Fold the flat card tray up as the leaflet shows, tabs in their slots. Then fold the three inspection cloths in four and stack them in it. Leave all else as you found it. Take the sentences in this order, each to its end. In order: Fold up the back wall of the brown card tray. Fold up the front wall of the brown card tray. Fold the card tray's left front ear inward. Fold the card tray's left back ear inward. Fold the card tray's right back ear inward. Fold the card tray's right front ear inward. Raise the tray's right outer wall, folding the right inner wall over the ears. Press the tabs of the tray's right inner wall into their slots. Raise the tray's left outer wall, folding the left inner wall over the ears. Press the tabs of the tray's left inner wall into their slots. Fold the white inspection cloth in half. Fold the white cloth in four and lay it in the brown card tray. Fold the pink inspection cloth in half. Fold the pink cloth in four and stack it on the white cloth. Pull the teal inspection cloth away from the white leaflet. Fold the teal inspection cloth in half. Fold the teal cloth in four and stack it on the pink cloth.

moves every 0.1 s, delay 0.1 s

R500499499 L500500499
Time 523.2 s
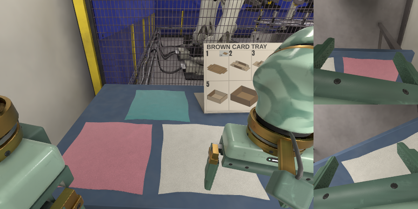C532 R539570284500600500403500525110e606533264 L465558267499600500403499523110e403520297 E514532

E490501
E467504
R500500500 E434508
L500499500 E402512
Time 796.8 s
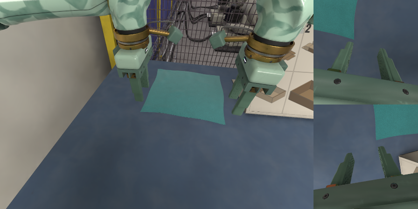C544 R547567314497600501520500598046e601507263 L490567325507600499480500402047e418516304 E512544

R508511532 L507510532
R510514539 L509514539
R510513538 L509513538
R509511537 L509512537
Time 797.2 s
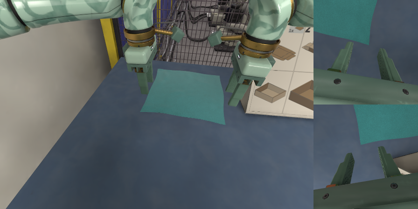C544 R550571327496600500521501598046e597510268 L494572339507600498480499402047e425518306 E512544

R509512536501499499500 L508512536
R508514530 L506514530
R506514523 L505514524
R505514520 L505514521
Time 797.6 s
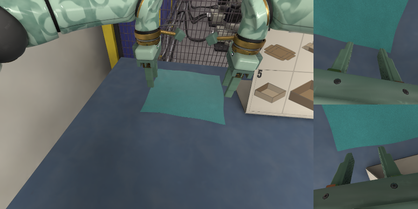C544 R554577341496600500520501598046e588517276 L497578353507600497480499402047e436522308 E512544

R505514520 L505514520
R505514520501500499500 L504514520
R504514518 L504514519501500501500
R503512513 L503512513
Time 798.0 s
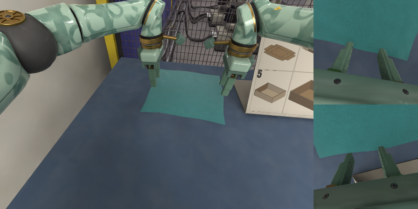C544 R556584350496600500520501598046e580524281 L499585362507600498480499402047e446527309 E512544

R502511508 L502511507501500500500
R501510505 L501510505
R501510504 L501510505
R501510503 L501510503
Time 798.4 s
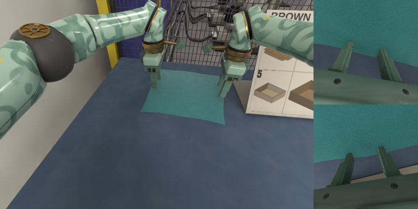C544 R556589354496600500520500598046e574529283 L500590366507600498480500402047e452532309 E512544

R500510501 L500510500
R499508500 L499508499
R499505499 L500505500
R500502499
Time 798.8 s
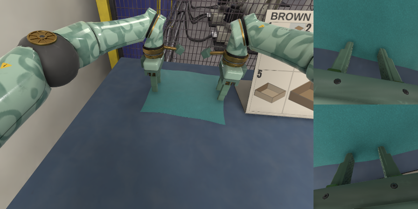C544 R556594355496600500520500598046e572532284 L500594367507600498480500402047e453534309 E512544

hold
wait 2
R500501499 L500501499
R500502500 L500502499
L500502499
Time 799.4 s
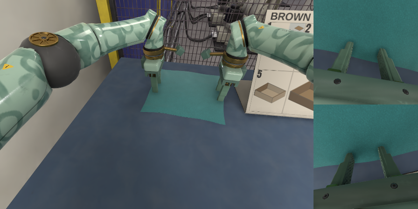C544 R557594355496600501520500598046e573533284 L500595367507600499480500402046e454535310 E512544

hold
hold
R500502500501500500497 L500502500500500500497
hold
L500502500500500500497
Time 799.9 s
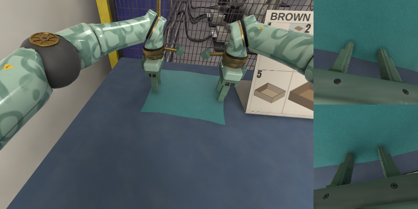C544 R557594355496600501520500598045e573533284 L500595367507600498480500402043e454535310 E512544

R500503500500500500497
L500502501501500500497
R500502501500500500497
L500502501500500500497
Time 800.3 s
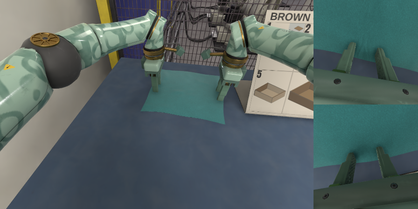C544 R557594355496600500520500598040e573533284 L500595367507600498480500402038e454535310 E512544

R500502501501500500497
L500502500501500500497
R500502500501500500497
L500502501500500499497
